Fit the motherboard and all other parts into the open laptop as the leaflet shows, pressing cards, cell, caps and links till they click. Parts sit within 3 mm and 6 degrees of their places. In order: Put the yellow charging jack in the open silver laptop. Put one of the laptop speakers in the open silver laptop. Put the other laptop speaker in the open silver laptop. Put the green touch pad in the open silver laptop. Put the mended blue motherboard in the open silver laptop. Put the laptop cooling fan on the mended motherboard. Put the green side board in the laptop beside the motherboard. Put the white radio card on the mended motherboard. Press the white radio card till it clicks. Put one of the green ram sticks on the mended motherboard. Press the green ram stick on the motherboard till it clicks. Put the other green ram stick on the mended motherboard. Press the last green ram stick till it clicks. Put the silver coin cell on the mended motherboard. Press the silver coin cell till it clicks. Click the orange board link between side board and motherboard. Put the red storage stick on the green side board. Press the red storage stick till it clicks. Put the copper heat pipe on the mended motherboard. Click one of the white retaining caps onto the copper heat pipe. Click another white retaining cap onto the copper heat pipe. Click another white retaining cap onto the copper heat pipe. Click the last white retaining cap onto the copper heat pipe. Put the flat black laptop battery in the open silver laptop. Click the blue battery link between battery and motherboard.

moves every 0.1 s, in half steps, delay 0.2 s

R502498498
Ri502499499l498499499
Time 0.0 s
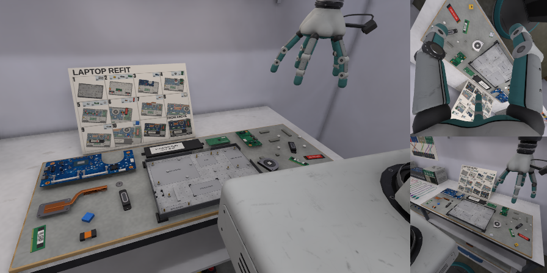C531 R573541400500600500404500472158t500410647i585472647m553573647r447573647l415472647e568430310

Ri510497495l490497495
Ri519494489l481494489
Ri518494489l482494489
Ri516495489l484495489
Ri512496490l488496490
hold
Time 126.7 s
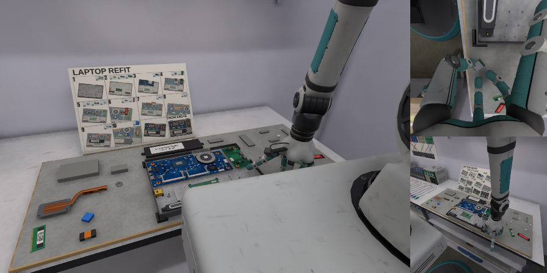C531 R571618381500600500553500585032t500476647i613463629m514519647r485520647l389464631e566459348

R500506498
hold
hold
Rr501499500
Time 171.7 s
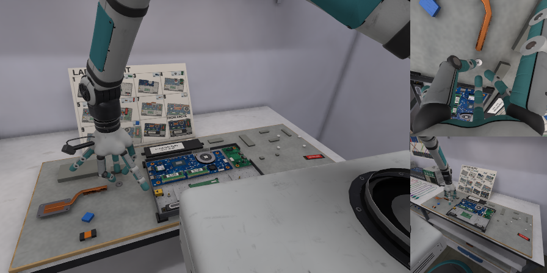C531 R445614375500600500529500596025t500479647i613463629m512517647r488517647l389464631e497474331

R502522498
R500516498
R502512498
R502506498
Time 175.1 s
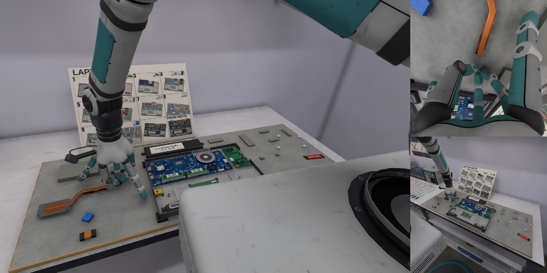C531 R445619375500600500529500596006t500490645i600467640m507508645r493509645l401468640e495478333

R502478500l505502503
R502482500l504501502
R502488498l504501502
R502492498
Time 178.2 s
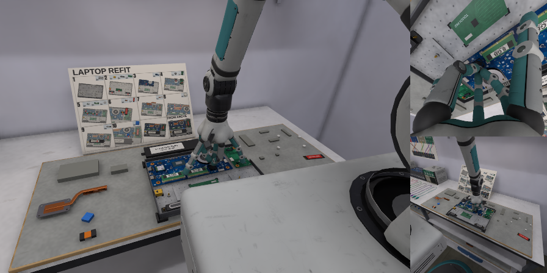C531 R514612394500600500464500593005t500490645i600467640m507508645r493509645l410471645e532461346

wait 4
R502502498
R500506498498498500500
R500508498
R502508498
R502508498
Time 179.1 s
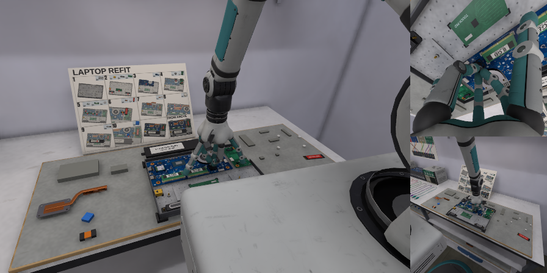C531 R514613394500600500464500593005t500490645i600467640m507508645r493509645l410471645e532462347

R502508498
hold
R502502500
R502502498
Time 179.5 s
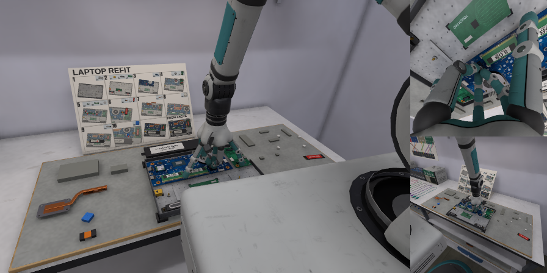C531 R514615394500600500463500593005t500490645i600467640m507508645r493509645l410471645e531463348

hold
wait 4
R502500498t500505497i501500499m497497498l499500499
R502498498t500499499i506498495m500501499r500500499l490497494
R502496498t500493501i507498495m503506501r497505501l483495489
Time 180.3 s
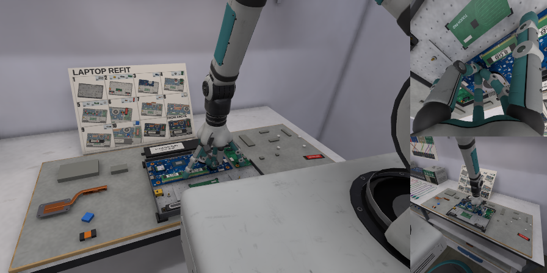C531 R514615394500600500463500593005t500490645i600467640m507508645r493509645l410471645e531463348

R502492498t500491501i509497493m504507501r496506501l484495489
R502488502506500503500t500492502i509497492l488496491
R499484508509500506500l492497494
R498486512513500506500
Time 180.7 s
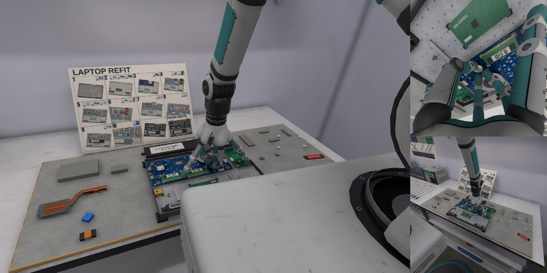C531 R514615394500600500463500593017t500483646i607465634m509513646r490513646l395466635e531463347

R497494516517500507500l496499497
R498502512513500504500
R499506506508500503500
R500510502
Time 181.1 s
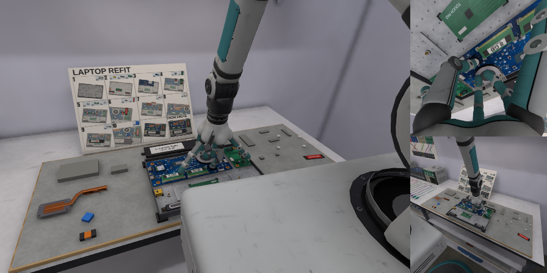C531 R513613397496599510463489592022t500481647i612463629m511515646r489515646l388464630e532460346

R502514500
R502514498502500500500
R502516500
R500516502
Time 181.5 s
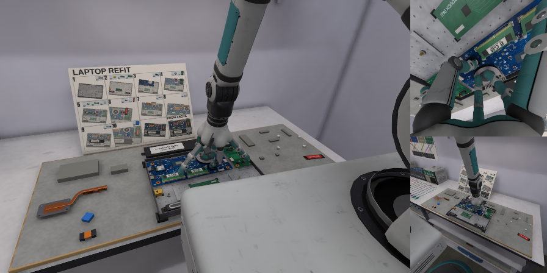C531 R512614397495599512464487592020t500483645i612463629m511515646r489515646l387464629e532461347

R499512504t500496503
R499504504
R499496504t500495504
R502486502t500495503
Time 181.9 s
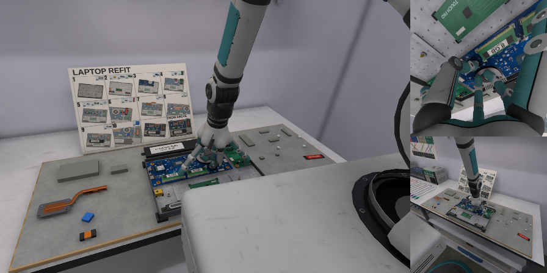C531 R513615397495599512464487592019t500484645i612463629m511515646r489515646l387464629e532462347

R502476500
R502468498t500499500
R502468498t500502499
R502482498
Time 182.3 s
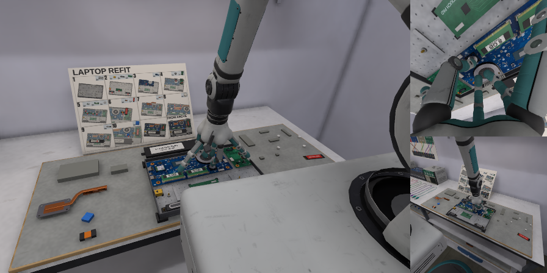C531 R512612398495599513464486592023t500479648i612463629m511515646r489515646l387464629e532460345

Rt500502499
R502498498
hold
hold
hold
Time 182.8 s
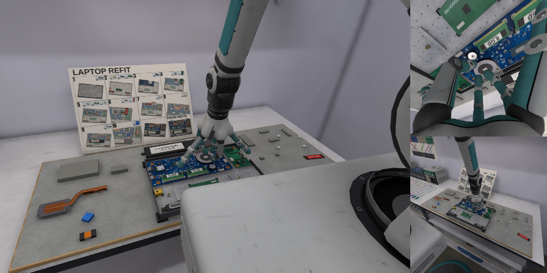C531 R512608398495599513464486592021t500481647i612463629m511515646r489515646l387464629e533457343

R490488488t500497500m502503500r498503500
R474478475498500500500
R453476455496500499500
R435480440496500499500
R425484430494498497500
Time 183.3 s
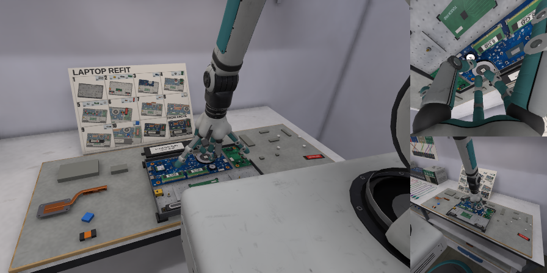C531 R510606395495599512464487592025t500479647i612463629m512517646r488516646l387464629e532455341

R421488428
R419492425494498499500
R419494427494498499500
R419496427494500499500
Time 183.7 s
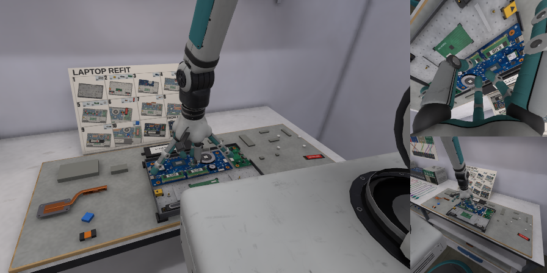C531 R494603382497600509463490592028t500478647i612463629m513518646r487518646l387464629e523452333

R419498425494500499500
R419498425494498499500
R419500425
R419504425496498499500
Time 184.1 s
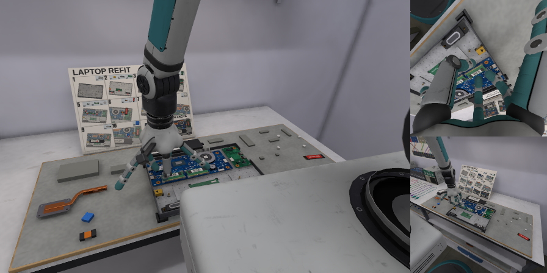C531 R476602366498600506462494592028t500478647i612463629m513518646r487518646l387464629e513452325

R421506426494498499500
R421510428
R423512430496500501500
R430516435496500501500
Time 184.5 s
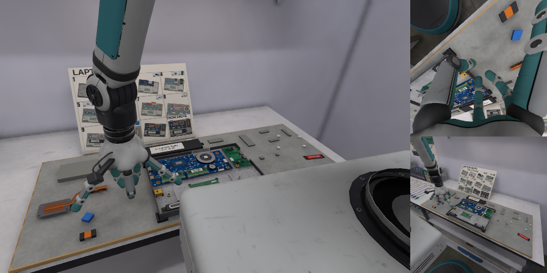C531 R459604350500600503461498592028t500478647i612463629m513518646r487518646l387464629e503454317

R440518445
R458520460
R476518474
R490514488
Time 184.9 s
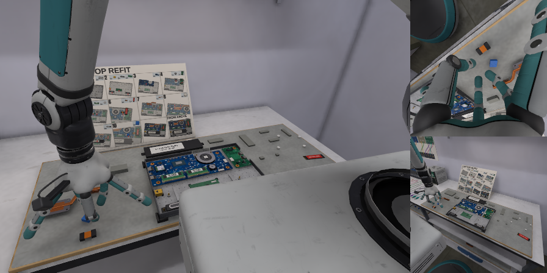C531 R443607336500600501461500592028t500478647i612463629m513518646r487518646l387464629e494460311

R497508495
hold
R502500498
hold
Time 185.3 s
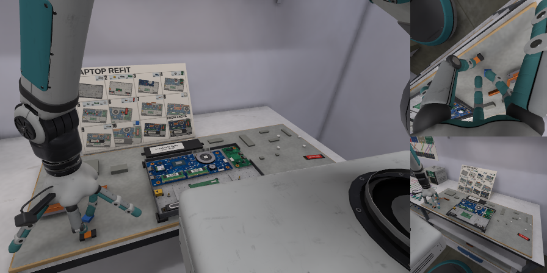C531 R439611333500600500461500592028t500478647i612463629m513518646r487518646l387464629e491463310

hold
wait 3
R505510497500498500500
R507522497
R507528497498498498500
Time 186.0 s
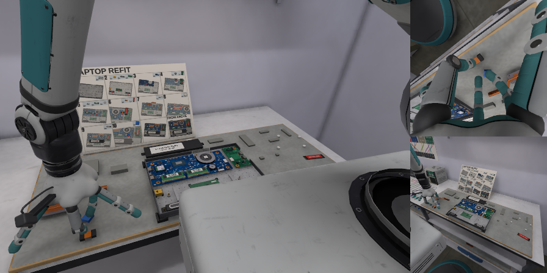C531 R439611333499600500461500592028t500478647i612463629m513518646r487518646l387464629e491463310

R505524497
R503520496
R502514498
R502510500
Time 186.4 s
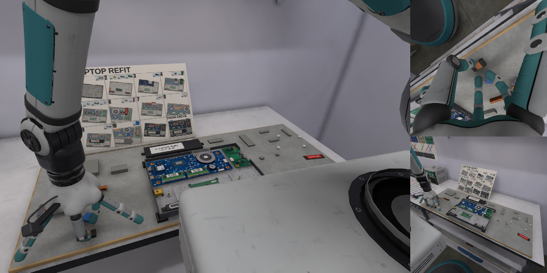C531 R440617332501600499460501591028t500478647i612463629m513518646r487518646l387464629e489467311

R502506500
R502502498
hold
hold
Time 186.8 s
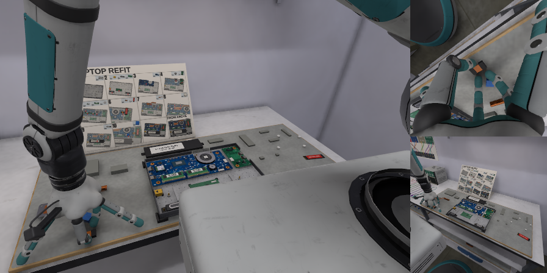C531 R440619333501600499460501591028t500478647i612463629m513518646r487518646l387464629e487469312

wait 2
Rt500504500m499498500r502498500
Rt500505500m498497500r503496500
Rt500505500m498497500
Rt500506500m497496500r503496500
Rt500505500m497496500r503496500
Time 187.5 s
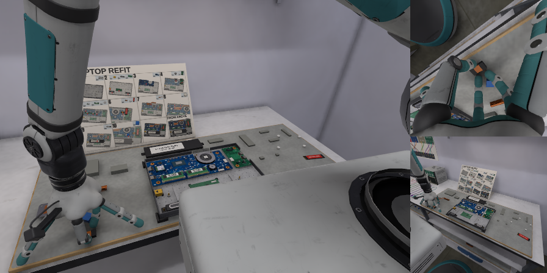C531 R440619332501600499459501591024t500481647i612463629m512517646r488516647l387464629e487469312

Rt500505500r503496500
Rt500500499m497496500r500500499
Rt500504498i500500501m499498499r502497498l501500500
Rt500507496i496501503m498496497r503495497l503501502
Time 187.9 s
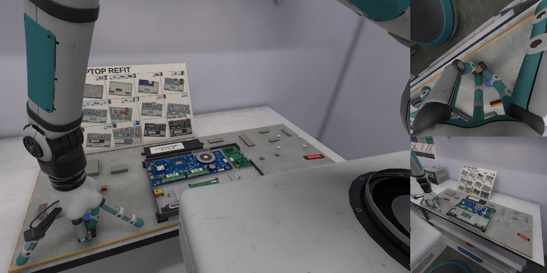C531 R440619332501600499459501591015t500486648i612463629m509513647r491513648l387464629e487469312

Ri494502505r503496498l504501504
Rm498496497l506502505
Ri498501501r502497498
Ri501500499m498498499r502497498l506502505
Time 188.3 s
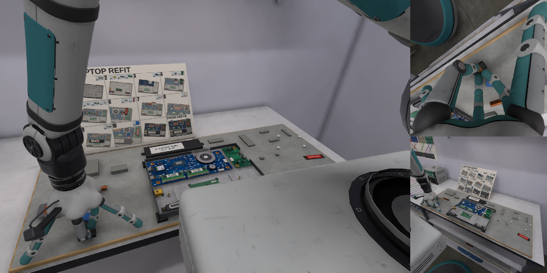C531 R440619332501600499460501591009t500490645i606465635m508511645r492511646l390464631e487469312

Rt500504498i501500499m498497498r502496498l506502505
R502498500t500505497i501500499m497496498r503496497l506502504
R502496500t500506497i500500499r503495497l506502504
R502490498i501500500l506502504
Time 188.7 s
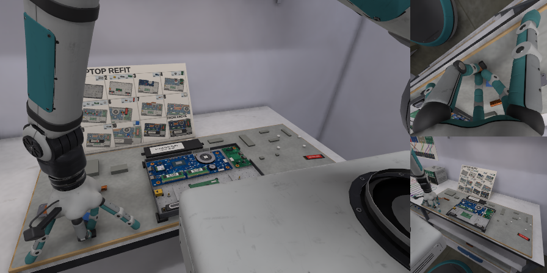C531 R440619332501600499460501591008t500490645i601467639m508511645r493511646l397467637e487469312

R502484498i501500499l507502504
R502480498
R502478498i499500500
R502476500i496501502l504501502
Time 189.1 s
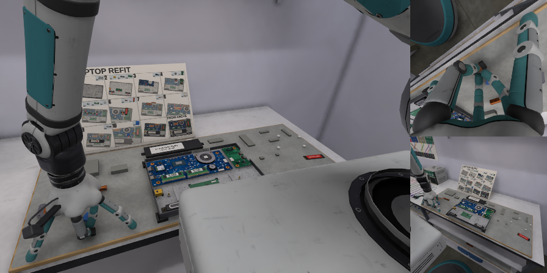C531 R440617332501600499459501591008t500490645i600468640m508511645r493511645l404469642e488467311

R502478500i495501503l504501502
R502482498i494502503
R502488498
R502492498
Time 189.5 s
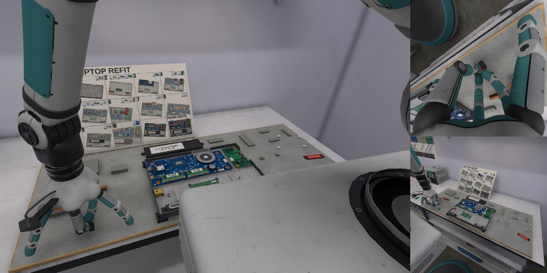C531 R440613333501600499459501591008t500490645i596469642m508511645r493511645l409470644e490464310

Ri496501502
hold
hold
hold
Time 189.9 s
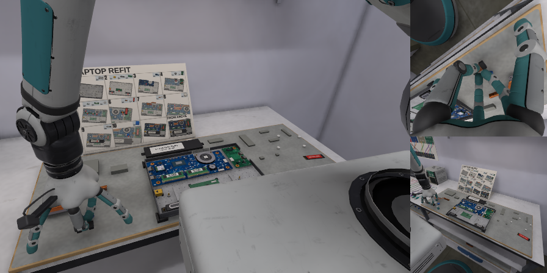C531 R440612333501600499459501591008t500490645i591470644m508511645r493511645l410471645e491463310

hold
R515488509
R531478523
R554474542
R573476557502502500500
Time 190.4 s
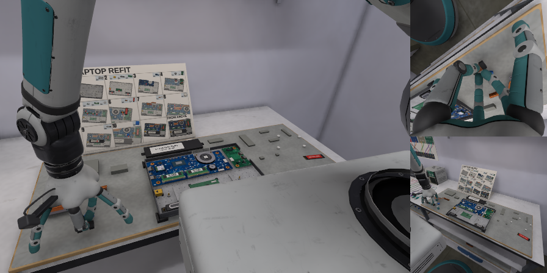C531 R441611333501600499459501591008t500490645i590471645m508511645r493511645l410471645e491463310

R586482567
R590486570500502500500
R588490570
R588492570
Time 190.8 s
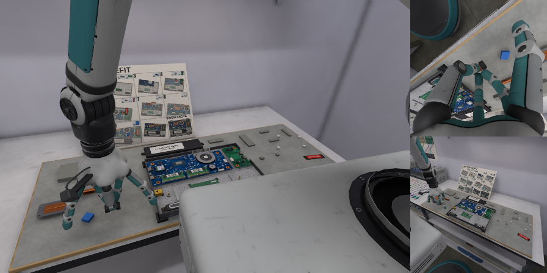C531 R455607345500600500460500592008t500490645i589471645m508511645r493511645l410471645e500457316

R590494570
R592494570502502500500
R592496570
R590496570
